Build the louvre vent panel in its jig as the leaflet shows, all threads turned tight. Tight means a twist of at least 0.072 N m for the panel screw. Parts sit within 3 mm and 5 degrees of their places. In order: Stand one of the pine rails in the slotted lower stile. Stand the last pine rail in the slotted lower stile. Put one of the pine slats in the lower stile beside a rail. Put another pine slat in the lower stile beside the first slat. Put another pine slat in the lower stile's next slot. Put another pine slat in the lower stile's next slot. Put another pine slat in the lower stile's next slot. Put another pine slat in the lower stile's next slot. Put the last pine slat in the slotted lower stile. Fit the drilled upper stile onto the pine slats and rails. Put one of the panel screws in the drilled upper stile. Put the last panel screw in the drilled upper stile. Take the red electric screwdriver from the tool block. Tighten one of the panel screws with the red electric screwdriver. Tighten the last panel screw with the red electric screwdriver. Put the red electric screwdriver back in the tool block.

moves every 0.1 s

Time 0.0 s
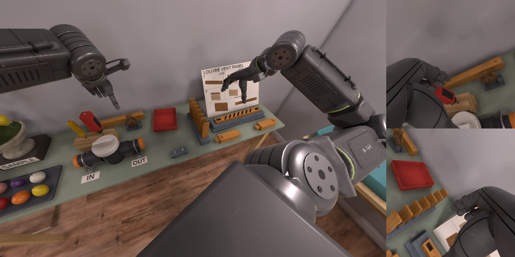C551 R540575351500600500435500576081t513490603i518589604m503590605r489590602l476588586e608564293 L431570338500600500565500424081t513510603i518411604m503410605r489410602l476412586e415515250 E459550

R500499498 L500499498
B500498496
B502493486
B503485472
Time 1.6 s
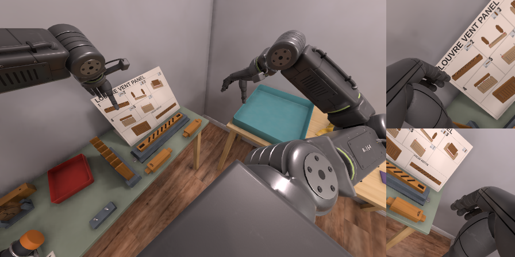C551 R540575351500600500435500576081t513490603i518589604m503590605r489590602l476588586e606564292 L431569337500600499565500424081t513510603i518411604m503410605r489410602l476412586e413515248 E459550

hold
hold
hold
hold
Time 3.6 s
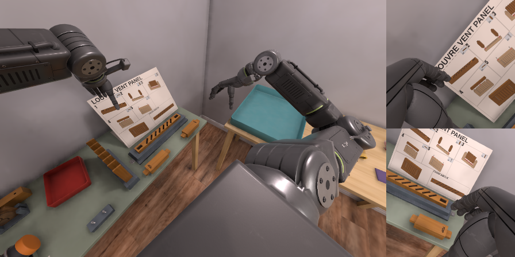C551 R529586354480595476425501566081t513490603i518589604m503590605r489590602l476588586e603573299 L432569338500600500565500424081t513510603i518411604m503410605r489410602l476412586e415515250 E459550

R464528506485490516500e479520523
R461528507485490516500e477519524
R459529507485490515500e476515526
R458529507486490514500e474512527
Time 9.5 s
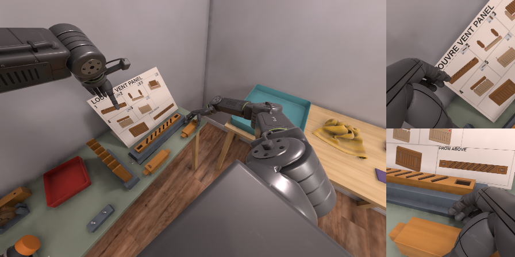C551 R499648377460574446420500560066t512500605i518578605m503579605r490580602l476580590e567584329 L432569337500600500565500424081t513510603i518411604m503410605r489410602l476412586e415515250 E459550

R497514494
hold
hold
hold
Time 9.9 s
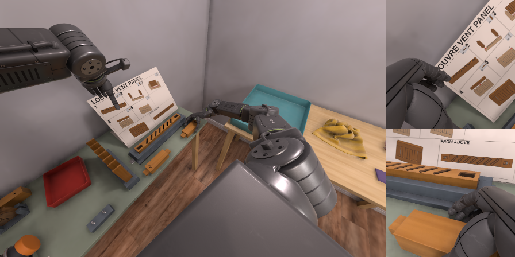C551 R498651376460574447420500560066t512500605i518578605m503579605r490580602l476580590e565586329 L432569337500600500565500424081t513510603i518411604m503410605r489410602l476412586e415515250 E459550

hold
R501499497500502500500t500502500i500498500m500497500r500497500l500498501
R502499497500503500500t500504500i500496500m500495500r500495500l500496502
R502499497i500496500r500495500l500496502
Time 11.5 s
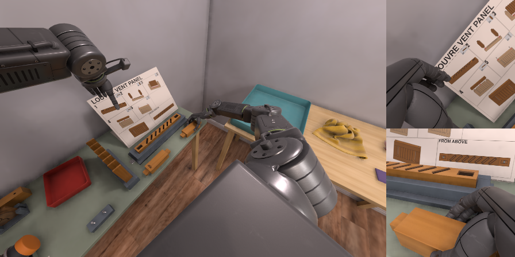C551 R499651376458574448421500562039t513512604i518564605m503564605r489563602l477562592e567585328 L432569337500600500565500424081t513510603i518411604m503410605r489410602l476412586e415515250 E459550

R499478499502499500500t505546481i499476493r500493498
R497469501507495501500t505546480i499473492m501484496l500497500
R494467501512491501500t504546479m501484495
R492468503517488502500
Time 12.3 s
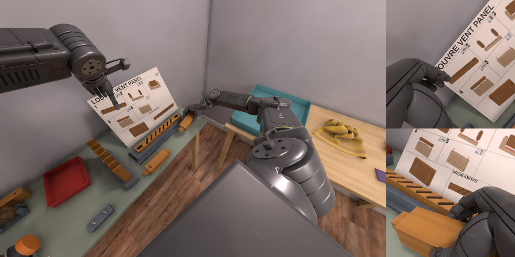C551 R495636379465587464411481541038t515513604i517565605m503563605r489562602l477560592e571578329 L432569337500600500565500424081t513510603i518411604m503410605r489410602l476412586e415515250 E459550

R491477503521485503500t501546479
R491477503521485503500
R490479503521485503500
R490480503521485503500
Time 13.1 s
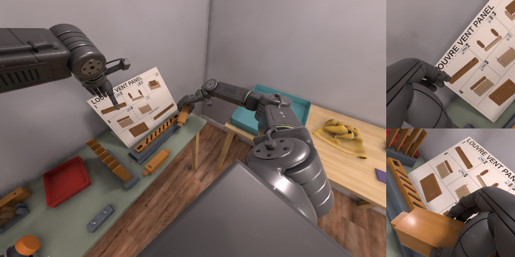C551 R489625383467594495406467497039t514513604i518564605m503563605r489562602l477560592e570576331 L432569337500600500565500424081t513510603i518411604m503410605r489410602l476412586e415515250 E459550

R491488503522485503500
R491490503521485503500
R491491503521485503500t500546479r501493499l500497499
R491492504521485503500
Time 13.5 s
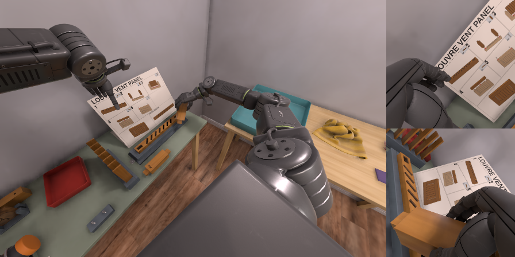C551 R486622385463592511409467474039t513513604i518564605m503563605r489562602l477560592e569576332 L432570337500600500565500424081t513510603i518411604m503410605r489410602l476412586e415515250 E459550

R491494504521485503500
R491495503521485503500
R491497503521485503500
R491498503522485503500
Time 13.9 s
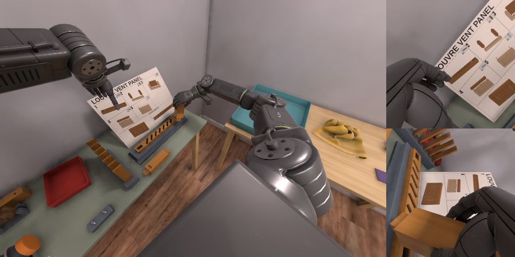C551 R483620387457587525416473452039t513512604i518564605m503563605r489562602l477560591e566577332 L432570337500600500565500424081t513510603i518411604m503410605r489410602l476412586e415515250 E459550

R492499503522485503500
R492499504522485503500
R492500504521485503500
R492500504521485502500
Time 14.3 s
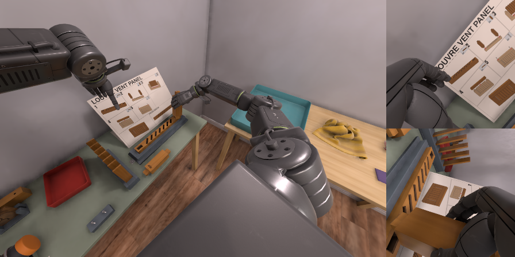C551 R480620389450578537427484434039t513512604i518564605m503563605r489562602l477560591e564579332 L432570337500600500565500424081t513510603i518411604m503410605r489410602l476412586e415515250 E459550

R492500504521485502500
R492500503519486502500
R494499503517488502500
R496499501
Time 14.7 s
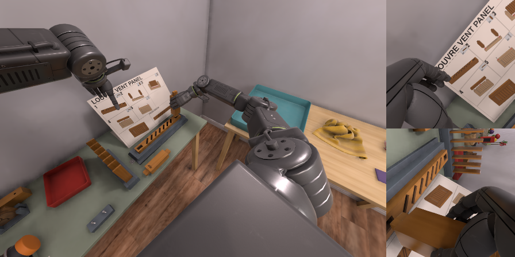C551 R478621391442569544438497422039t513512604i518564605m503563605r489562602l477560591e561581333 L432570337500600500565500424081t513510603i518411604m503410605r489410602l476412586e415515250 E459550

R498499500506496501500
hold
hold
hold
hold
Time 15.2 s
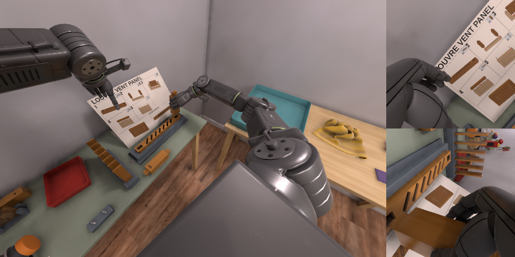C551 R477621391441567545439499420039t513512604i518564605m503563605r489562602l477560591e560581333 L432570337500600500565500424081t513510603i518411604m503410605r489410602l476412586e415515250 E459550

R499500498504499497500e499495502
R499502498507498495500
R499504498508498494500
R499506497
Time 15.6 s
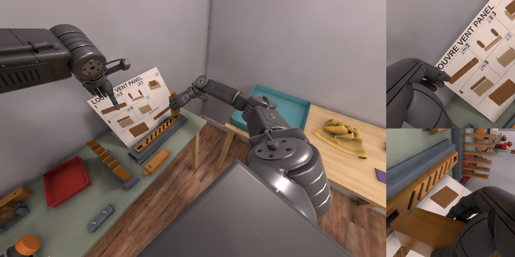C551 R477622391443567548441507420039t513512604i518564605m503563605r489562602l477560591e561580333 L432570337500600500565500424081t513510603i518411604m503410605r489410602l476412586e415515250 E459550

R499508497503499497500
R499510498
R500512498
R500514498
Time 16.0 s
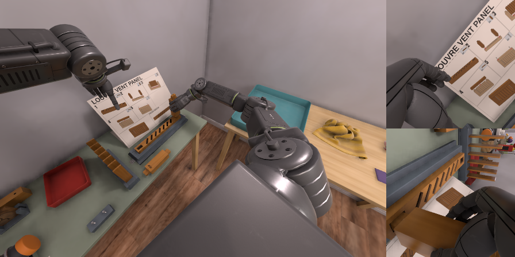C551 R477626391444567549442509419039t513512604i518564605m503563605r489562602l477560591e560581333 L432570337500600500565500424081t513510603i518411604m503410605r489410602l476412586e415515250 E459550

R501514498
R500513498
R500509498
hold
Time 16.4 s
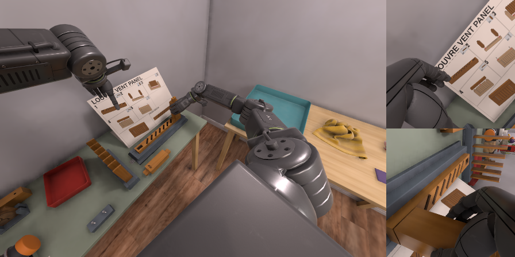C551 R477630391444567549442509419039t513512604i518564605m503563605r489562602l477560591e559583333 L432570337500600500565500424081t513510603i518411604m503410605r489410602l476412586e415515250 E459550

hold
Rt500547479i499474491r501492498l500497500
hold
hold
Rt499526494i501486498m501492498r501496499l500498500 L503510495502499498500t500495501i500505501m500506500r500506500l500504502
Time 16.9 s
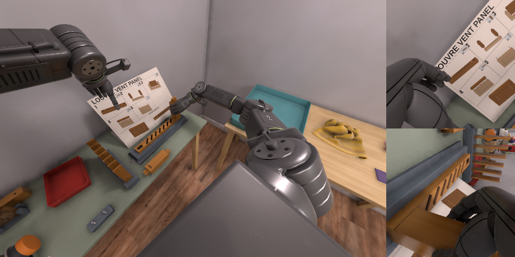C551 R477630391444567549442509419039t511512604i516564605m503563605r490562602l476561592e559583333 L432570337500600500565500424081t513510603i518411604m503410605r489410602l476412586e415515250 E459550

Rt501500500i501500500m501500500r499500500l501500500 L506521492505498496500t500490501i500510501m500511500r500511500l500508504
Rt501499500i501501500m500501500r500501500l501501500 L510537487508497492500t500487503i500507502m500505500r500506500l500504502
Rt500499500i500502500m500502500r500502500l500502500 L513549483511496490500t500498500i500501500r500501500l500498499
R500498499t500499500i500502500m500502500r500503500l500503500 L516559480513496488500t500498500i500502500m500503500r500502500l501500500e479524495
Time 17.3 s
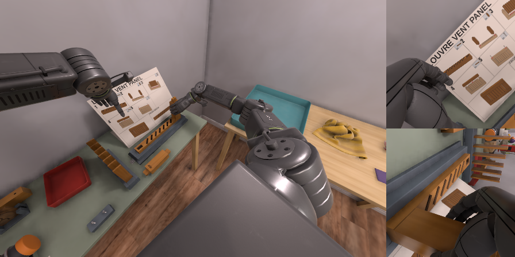C551 R477630391444567549442509419044t512509605i517566605m503565605r489563602l477562592e558583333 L434579335506600507567501426069t513500606i518418606m503418605r489418602l476417588e411518249 E459550

Rt500499499i500503500m500503500r500503500l500503500 L518565478514495487500t500484500i500509501m500506500r500503500l500503502e480529497
Rt500493499i500508500m500508500r500508500l500510500 L520568477515495486500t500501499i500500499m500502500r500502500l500499499e480536499
R501497498t500491499i500513500m500513500r500512500l500512500 L520570476515495485500t500498500i500500499m500501500r500501500l500501501e476553499
R506491493t500491500i500513500m500513500r500513500l500512499 L520570476515495485500t500508499r500501500l500502501e474568497
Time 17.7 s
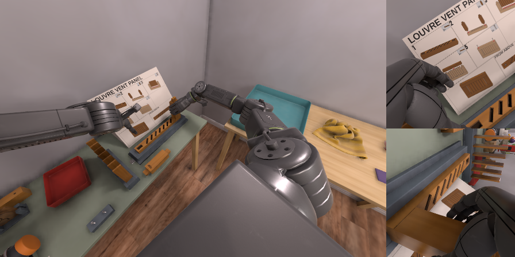C551 R477629391444567549442510419057t512504604i517574606m504573605r489571602l476572592e559583333 L440600329519596523571503430063t513496605i518422606m503421605r490420602l477418589e405529248 E459550

R512485488i500507500m500507500r500508500 L520570477515495485500l500502501
R518477482t501498501i500501500m500501500l500504498 L520569477515495485500
R521472480500501501500t501500501i500498500 L521568477516495485500
R520466480497505501500 L520565478515495486500e492594477
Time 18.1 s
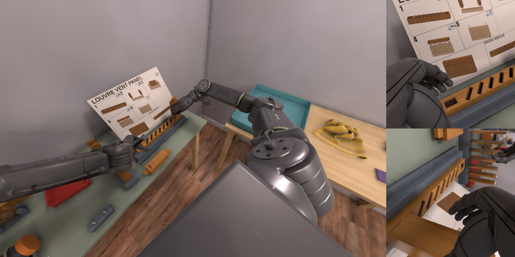C551 R482624387444567549441510420068t513499604i517580606m504579605r489579602l477577591e567579331 L447622323532587539575502434066t513500605i518422605m503421605r490421602l477420590e398553246 E459550

R516460482494509501500t500501500 L518560480514495487500e498593471
R511455486491514502500 L513549483511496490500e502580469
R506453489489518502500 L509537487508497493500e505561472
R503452492487520503500 L506522491505498496500
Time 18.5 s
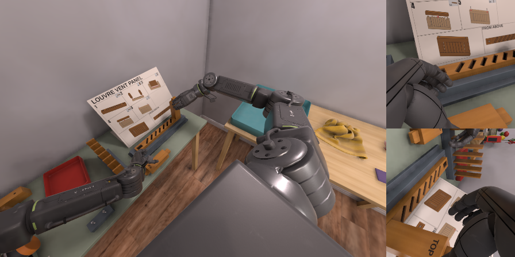C551 R486611383450570551431503428066t513500605i517579606m504579605r489579602l477577591e577571329 L452638318540576550578500438066t513500605i518422605m503421605r490421602l477420590e398579238 E459550

R502452493487521503500
R502452494487521503500
R502452494487521503500
R502454493487521502500
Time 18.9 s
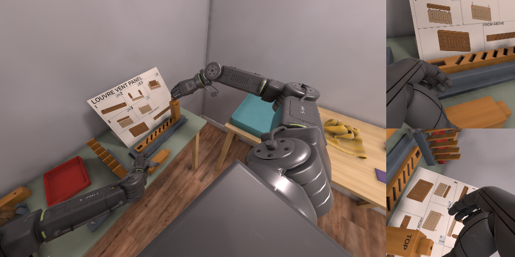C551 R487596381460576551416492446066t513500605i517579606m504579605r489579602l477577591e581563328 L453641317541575553579500439066t513500605i518422605m503421605r490421602l477420590e399584235 E459550

R501456493487521503500
R502460494487522503500
R501463494487522503500
R502467495487522503500
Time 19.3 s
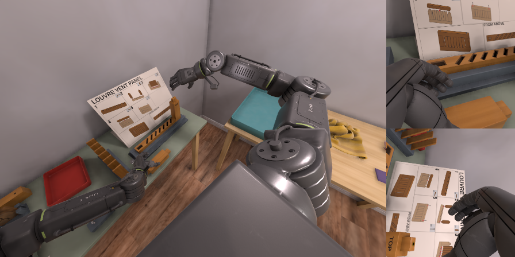C551 R488584380469582548406483469066t513500605i517579606m504579605r489579602l477577591e584559327 L453641317541575553579500439066t513500605i518422605m503421605r490421602l477420590e399584235 E459550

R502471494487522503500
R502474494487522503500
R502477494487522503500
R502480495487521502500
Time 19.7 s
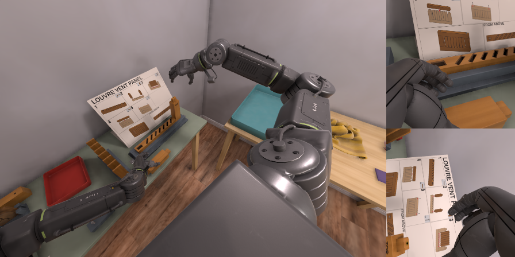C551 R489576378478588542403478494066t513500604i517579606m504579605r489579602l477577591e584557327 L453641317541575553579500439066t513500605i518422605m503421605r490421602l477420590e399584235 E459550

R502482495487521502500
R502485495487521502500
R502488494487522503500
R502491494487522503500e497497503
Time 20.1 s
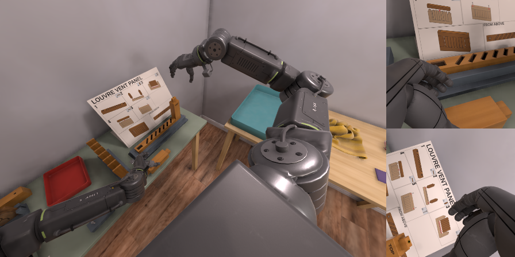C551 R490571377484593534405477520066t513500604i517579606m504579605r489579602l477577591e583556328 L453641317541575553579500439066t513500605i518422605m503421605r490421602l477420590e399584235 E459550

R502494494487522503500
R502496495487522502500
R502497495487522502500
R502498495487522502500
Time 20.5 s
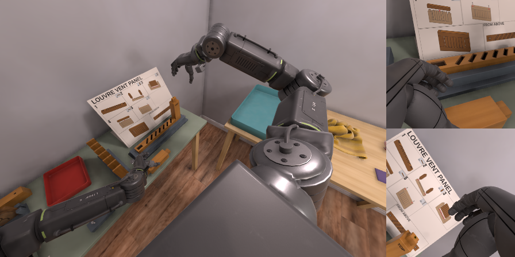C551 R491570375489597523413479545066t513500604i517579606m504579605r489579602l477577591e582556329 L453641317541575553579500439066t513500605i518422605m503421605r490421602l477420590e399584235 E459550

R502498495488521502500
R502499495489519502500
R502499495490516502500
R502499497493511501500
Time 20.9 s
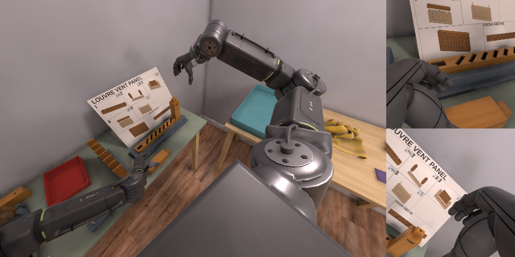C551 R491570374490599513426484565066t513500604i517579606m504579605r489579602l477577591e580556330 L453641317541575553579500439066t513500605i518422605m503421605r490421602l477420590e399584235 E459550

hold
hold
R500499498
hold
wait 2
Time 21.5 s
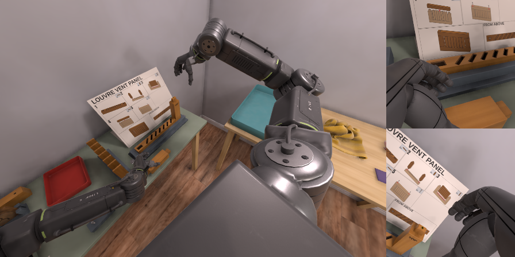C551 R492570374490599510429486569066t513500604i517579606m504579605r489579602l477577591e579556330 L453641317541575553579500439066t513500605i518422605m503421605r490421602l477420590e399584235 E459550

hold
L499499498
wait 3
L502507502501500500500t500498500i500504500m500503500r500503500l500502501
L504514505t500496500m500504500r500504500l500504502
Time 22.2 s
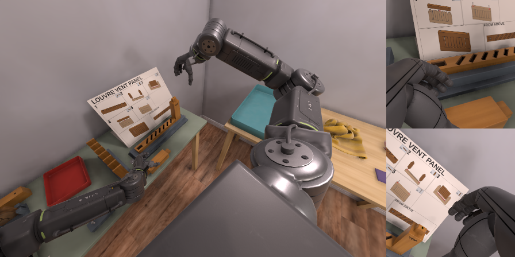C551 R492570374490599510429486569066t513500604i517579606m504579605r489579602l477577591e579556330 L453641317541575553579500439065t513500605i518422605m503422605r490421602l477420590e399584235 E459550

L505520507t500496500m500504500r500504500
L506522507t500489500i500506500m500503500
L505521506t500499500i500501500m500501500e513521498
L505519504
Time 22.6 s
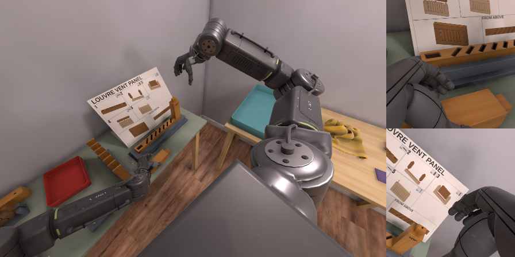C551 R492570374490599510429486569066t513500604i517579606m504579605r489579602l477577591e579556330 L454648320541574553579500439052t513492605i518428605m503426605r490425602l477424591e402589236 E459550

L503513502
hold
hold
hold
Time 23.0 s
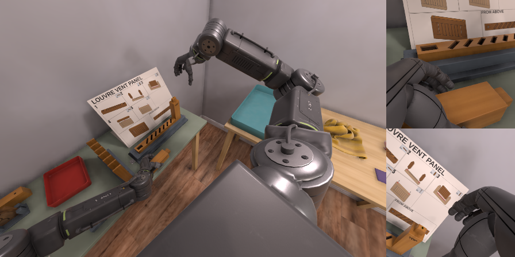C551 R492570374490599510429486569066t513500604i517579606m504579605r489579602l477577591e579556330 L455651321541574553579501439057t513496605i518426605m503426605r490425602l477424591e405593235 E459550

hold
L501500499500498499500t500498500i500504500m500503500r500503500l500504500
L501500498500497499500t500496500i500506500m500505500r500505500l500506500
Lt500496500m500505500r500505500l500505500
L501499498500498500500t500496500i500505500m500505500r500505500l500505500
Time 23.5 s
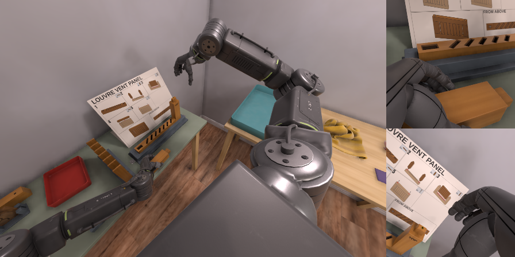C551 R492570374490599510429486569066t513500604i517579606m504579605r489579602l477577591e579556330 L455652321540574554580500440050t513493605i518431605m504430605r490429602l477430592e405594235 E459550

Lt500496500i500505500m500505500r500505500l500506500
Lt500496500i500505500m500505500r500505500
L500500499t500496500i500505500m500505500r500505500l500505500
Lt500501500i500499500m500505500r500505500l500506500
